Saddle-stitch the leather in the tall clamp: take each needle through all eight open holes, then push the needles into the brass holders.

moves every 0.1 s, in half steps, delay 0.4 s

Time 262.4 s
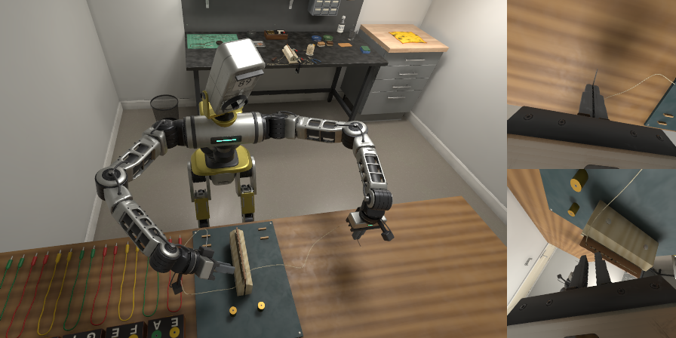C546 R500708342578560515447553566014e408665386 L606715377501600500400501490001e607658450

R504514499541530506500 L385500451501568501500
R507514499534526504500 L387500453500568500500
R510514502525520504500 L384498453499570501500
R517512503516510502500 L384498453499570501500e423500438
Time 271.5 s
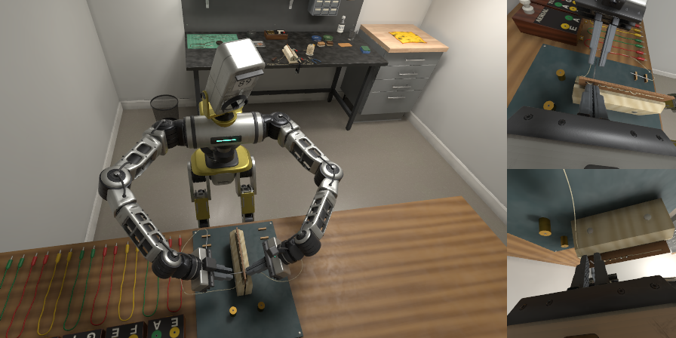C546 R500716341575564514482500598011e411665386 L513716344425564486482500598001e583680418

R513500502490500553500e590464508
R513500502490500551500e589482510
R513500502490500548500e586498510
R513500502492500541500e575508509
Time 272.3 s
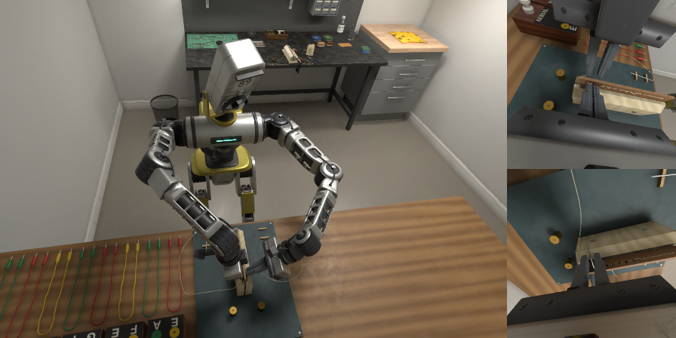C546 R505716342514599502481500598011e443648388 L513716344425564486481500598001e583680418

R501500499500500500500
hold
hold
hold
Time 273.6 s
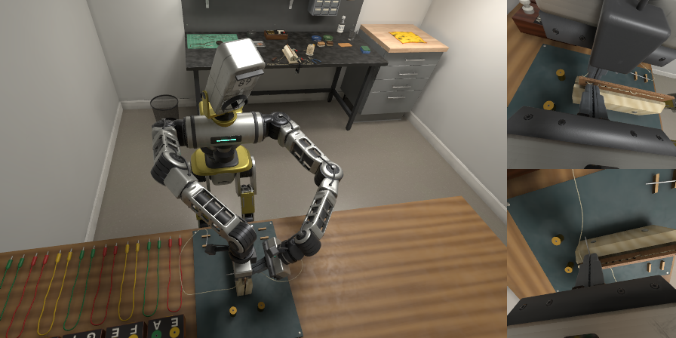C546 R507716342500600500482500598001e453650389 L513716344425564486482500598001e583680418

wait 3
R493500498
R480500497
R463500493 L501498501
R448500491e449494490 L504496502
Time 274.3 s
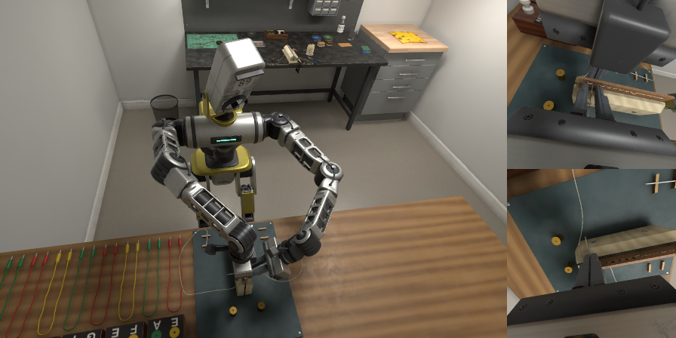C546 R507716342500600500482500598001e453650389 L513716344425564486482500598014e583680418

R430500489500498500500e431496488 L510490502
R411500490501494501500 L514484503
R394500492500490500500 L516482502504496502500
R381500496500486500500 L513484502514488503500
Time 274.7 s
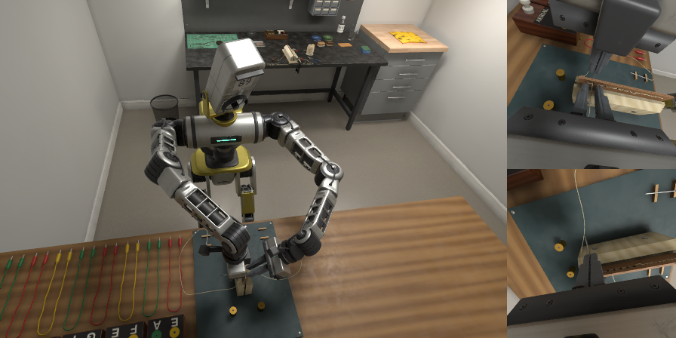C546 R501716341500600499481501598001e449648389 L514715344425564486482500598014e583680418

R374500498503484500500e391500512 L510486502523480504500
R371500497501482501500e390512518 L507488502530476505500
R373502499500482500500 L507488499534472507500
R373500499500482500500 L504490499537470507500
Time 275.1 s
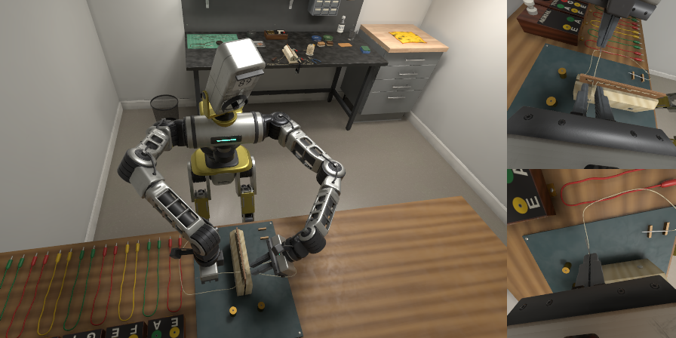C546 R480716339500600499476501597001e431646387 L517712344425564486479497598014e584679419

R371498497501482501500 L504488499537468507500
R371500497501482501500e418528536 L504488499535468505500
R371500497500482500500 L506488500535470508500
R371502497500482500500 L506488500535470508500
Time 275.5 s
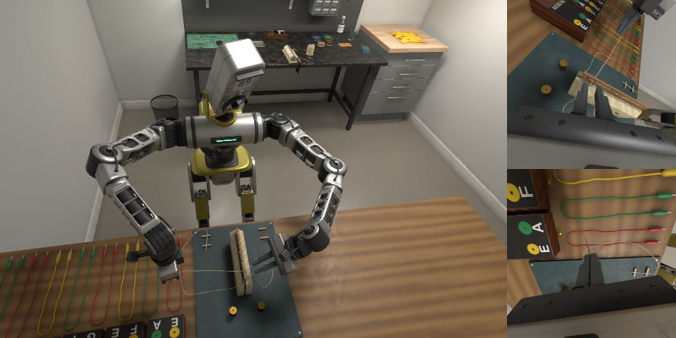C546 R452716339501600500463501593001e407647392 L518709344425564486461474588014e585676419

R374500498499482501500 L507488499537470507500
R373500499500482503500 L507488499537470507500
R371500497501482501500 L506488500537468507500
R373500496500482500500 L506488500537468507500
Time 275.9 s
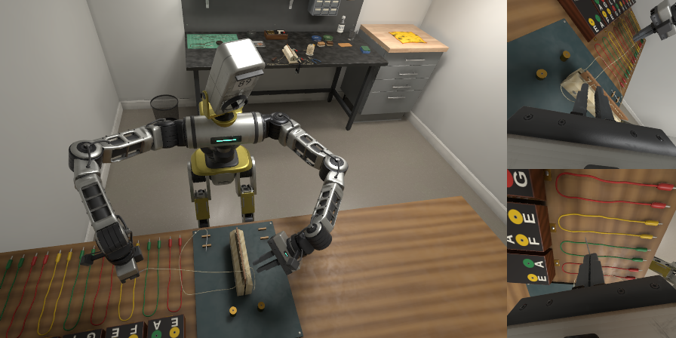C546 R423716339501600500450500587001e388652400 L519707344425564486445450566014e586674420

R374500498500482500500 L504488499535470505500
R376500499501482501500 L504488499535470505500
R388502498499484501500 L504490499534472507500
R411500499499490501500 L507492499530474505500
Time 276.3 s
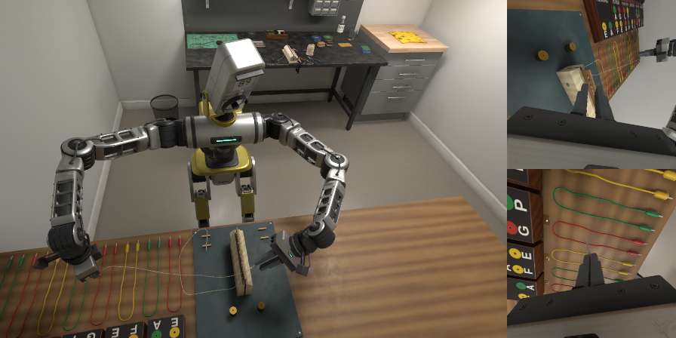C546 R394716338501600500439500579001e378657408 L521704344425564486435432535014e586671420

R434500499499494501500 L506492500523480504500
R456498497 L503494500514488503500
R475500499 L500498500508494503500
R490500498
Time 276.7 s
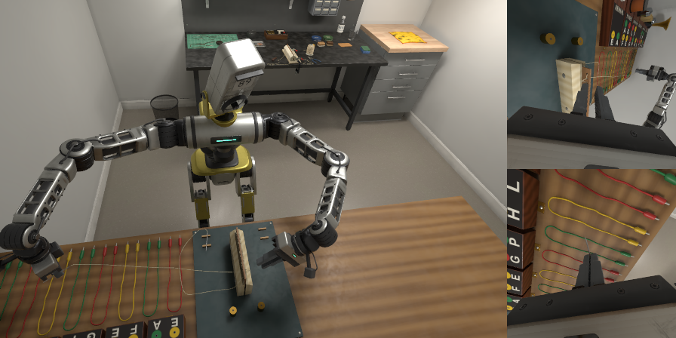C546 R369716338501600500430501571001e375660410 L522702344425565486435424501014e586668420

hold
hold
hold
hold
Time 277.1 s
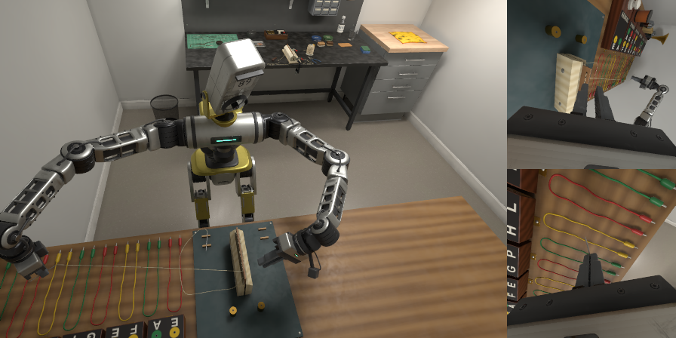C546 R360716338500600500429501570001e376662409 L522701344425564486437423488014e586667420

hold
R508500500500494500500 L500502500504496502500
R523500501500486500500 L500504500510490502500
R545500499500474500500 L499508499518484505500
R568498499500462500500 L497508497527478508500
R591498497500448500500 L497514497535472508500e496494498
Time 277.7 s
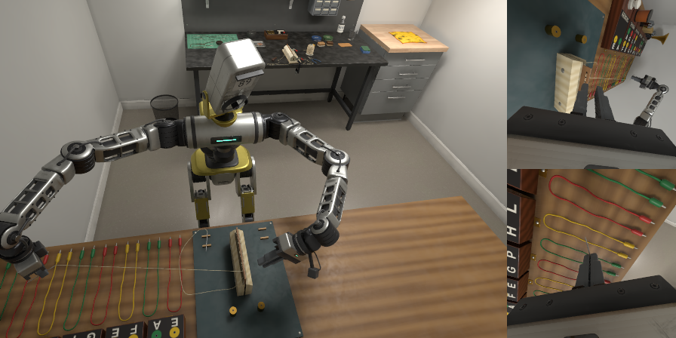C546 R360716338500600499428500570001e376662409 L522701344425564486437423488014e586667420

R608500498500436500500 L496514498539468510500
R619500498500432500500 L496514498539466510500
R622500498501430499500 L497516497539466510500
R625498498501430499500 L497514497541466511500
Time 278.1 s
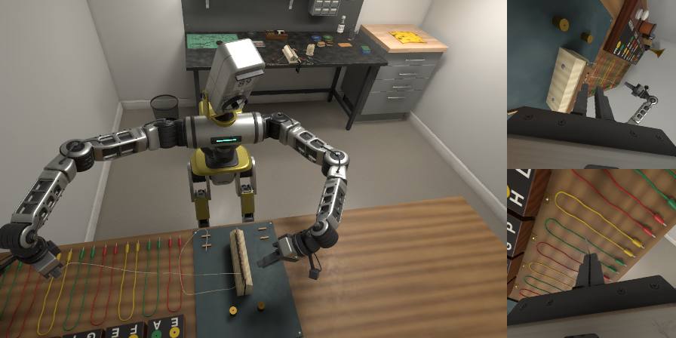C546 R372716338500600500414500551001e375661410 L522703344424563486443425466014e586667420

R623500500500430500500e536482469 L496514496541468511500
R622500498500428500500 L494514497541468511500
R623498497500430500500 L496514498542468510500
R623500497501430499500 L497514497542468510500
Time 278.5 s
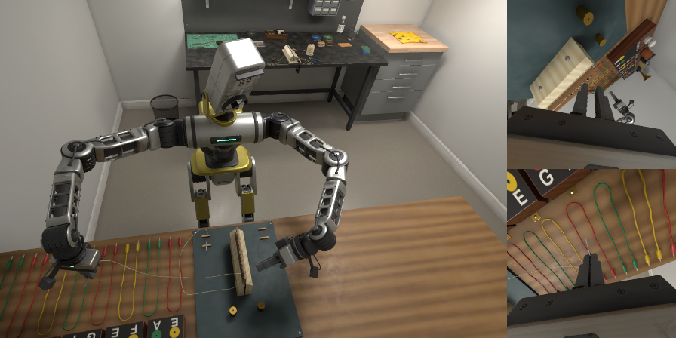C546 R398716337500600500400500501001e377659408 L521706343423562486462437432014e585666420

R622498498501430499500 L497514497541468511500
R622500498500430500500 L496516498541468511500
R623500497499430499500 L496516498541470511500
R622500498499430499500 L493514498534476510500
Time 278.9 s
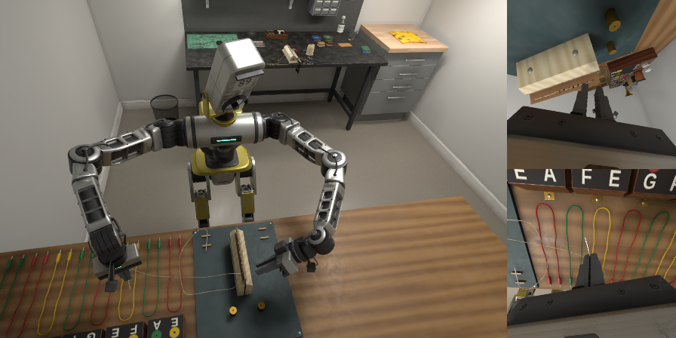C546 R426716337500600500414500448001e387656400 L520709342421560486486461409014e584667419

R622498498500430500500e592498469 L489514497525482506500
R622498498500430500500e598502473 L483512497515488505500
R619500498500432500500e600508480 L480510497
R608502501500444500500e594510489 L483510497501500499500
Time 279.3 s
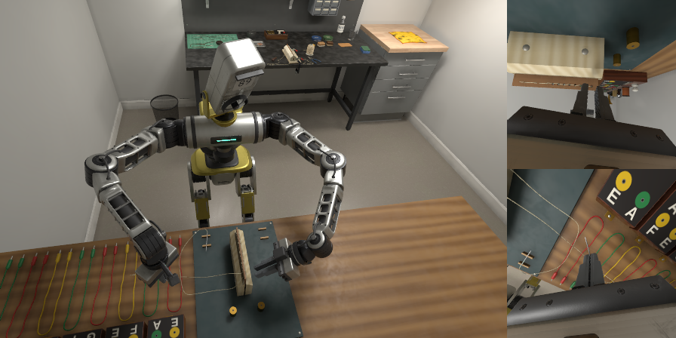C546 R453716336500600500453500412001e402656390 L519712342420558485511490401014e583668418

R596500503499458499500e588506494 L486506497
R576502505499478499500e568508499 L493504498500500500500
R561502509500492500500
R544504508
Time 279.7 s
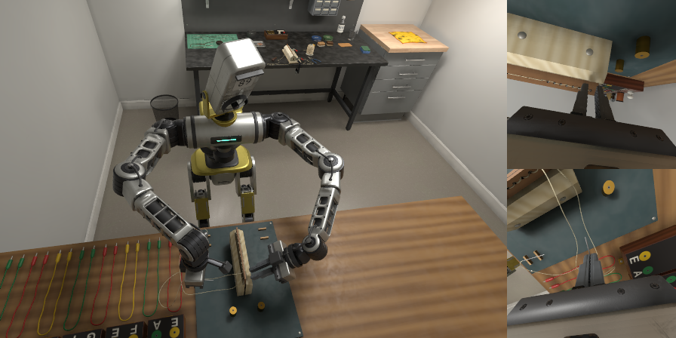C546 R479715336499600500503500400001e424657385 L515715341419557485518500402014e582669417

R530502505
R516500502
hold
hold
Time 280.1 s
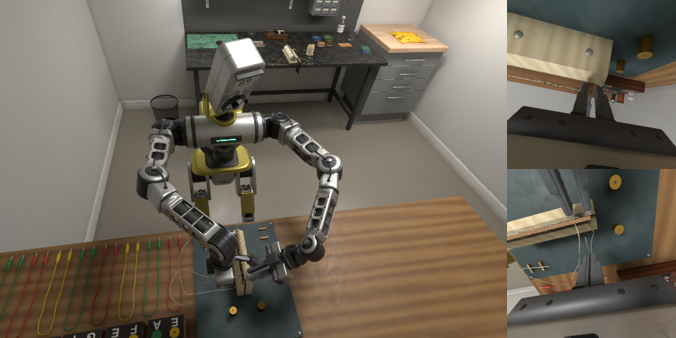C546 R496716337499600500519500402001e440659384 L514716341419557485518500402014e580669416

hold
hold
hold
R503500500499500499500
R507500502
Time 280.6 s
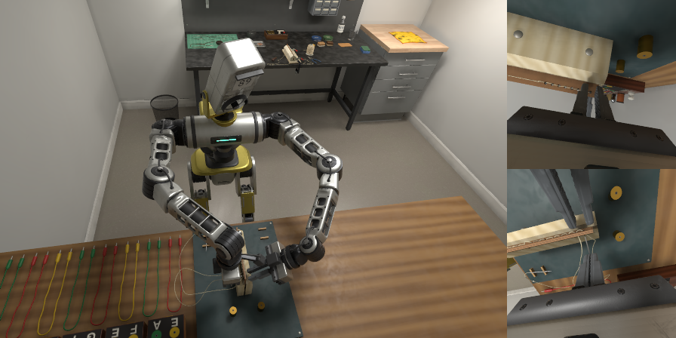C546 R498716338499600500518500402001e444659385 L514716341419557485518500402014e580669416

R510500502
R510500502
R510500502
R510500502
R510502502
R510500502
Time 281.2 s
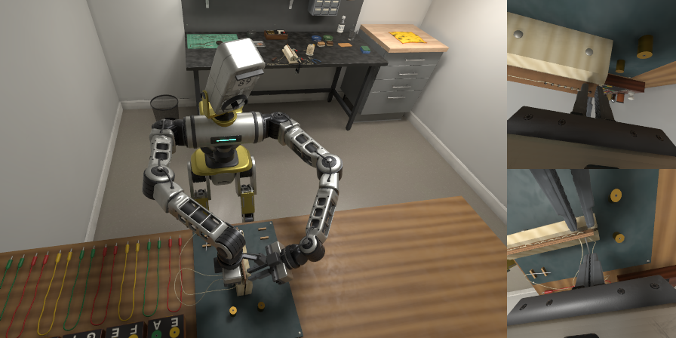C546 R500716338500600500518500402001e444659385 L514716341419557485518500402014e580669416

R510500502
R510500502
R510500502
R510500502
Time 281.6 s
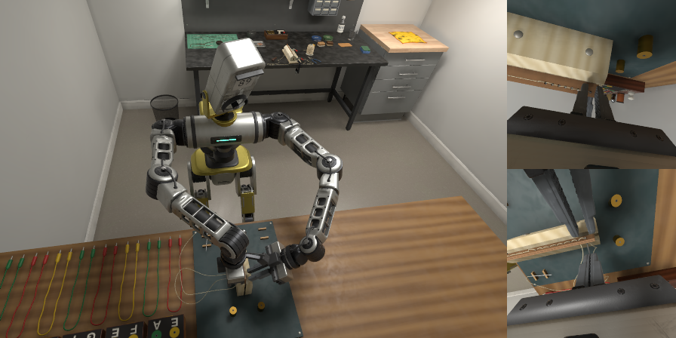C546 R502716338500600500518500402001e447660385 L514716341419557485518500402014e580669416

R511500503
R511500503
R507500502
R507500502
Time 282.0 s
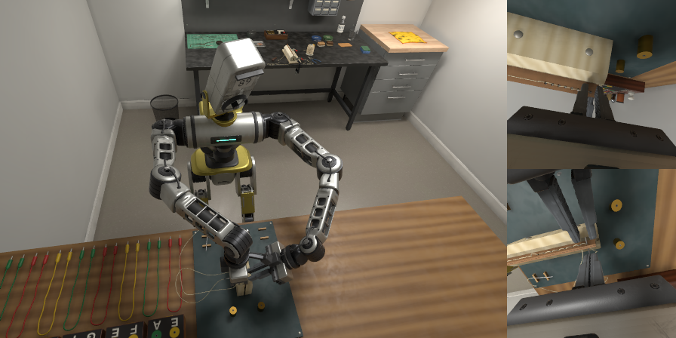C546 R504716339500600500518500402001e449660386 L514716341419557485518500402014e580669416

hold
hold
hold
hold
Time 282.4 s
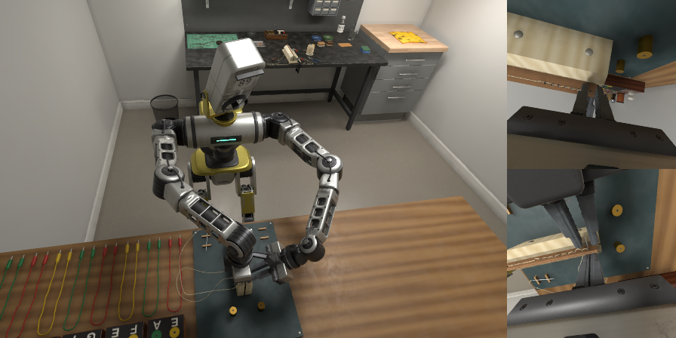C546 R506716339500600500518500402001e451660386 L514716341419557485518500402014e580669416

hold
hold
hold
L500500500500500500486
hold
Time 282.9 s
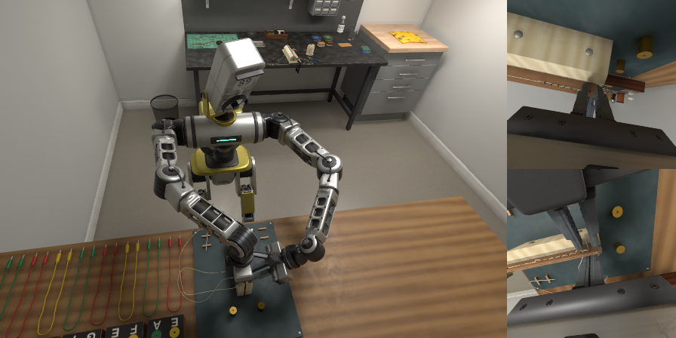C546 R507716339500600500518500402001e452660386 L514716341419557485518500402014e580669416

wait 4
R500500500501500499510
hold
R500500500500500500500
hold
hold
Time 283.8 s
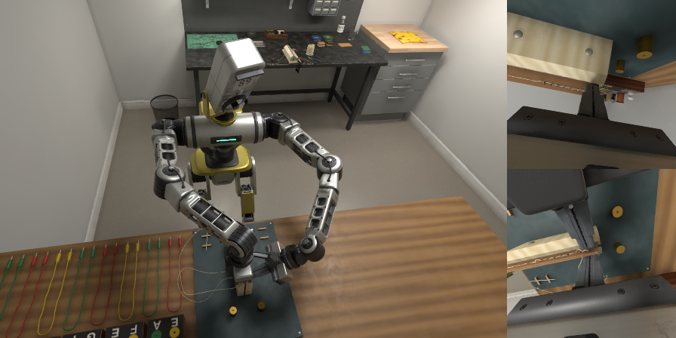C546 R507716339500600500518500402001e451660386 L514716341419557485518500402001e580669416

hold
hold
R500500500500500494500
R500500500502500487500 L503500500
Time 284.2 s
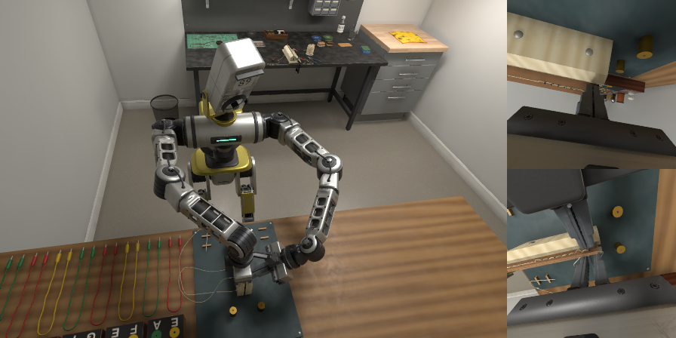C546 R507716339500600500518500402011e451660386 L514716341419557485518500402001e580669416

R500502500505500479500 L506500500
R500502500508500471500 L510500502
R501500499507500461500 L510500502
R503500500509500454500 L507500502
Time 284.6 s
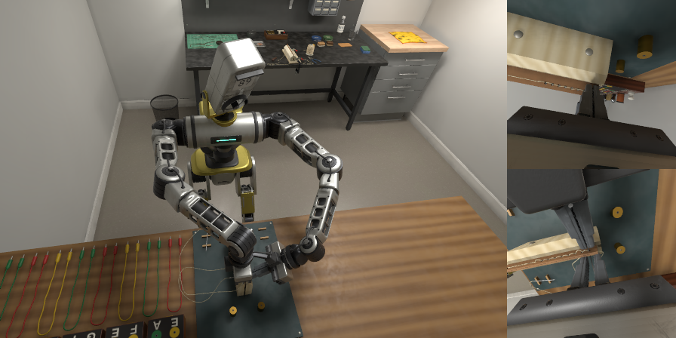C546 R507716339502600500518500402011e450660386 L514716341419557485518500402001e580669416

R501500501510500449500 L507500502
R501498501510500449500 L510500502
R503498500510500449500 L510500502
R503498500510500449500 L508500503
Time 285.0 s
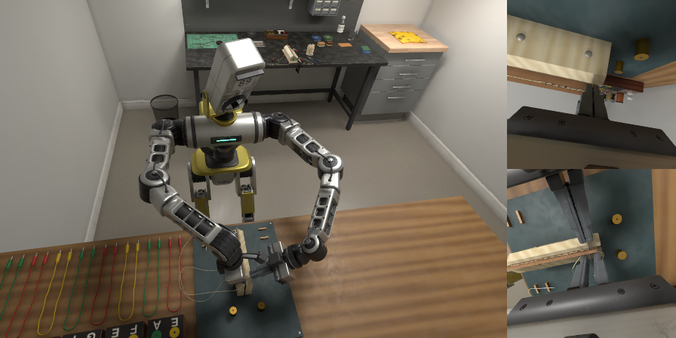C546 R507716339524597504518500402011e439663383 L516716341419557485518500402001e581669417

R503500500510500449500 L508500503
R503498500510500449500 L510500502
R504498502509500451500 L508500500
R504498502509500451500 L508500500
